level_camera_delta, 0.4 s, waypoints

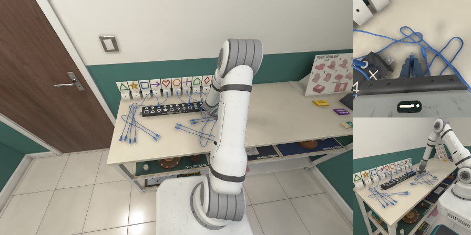R 268 671 630, 37 76 53, 82 0 -57, 10. Base. Camera 687, 0 76 65, 100 0 0

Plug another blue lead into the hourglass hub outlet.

R493419504516528527490 B500500500
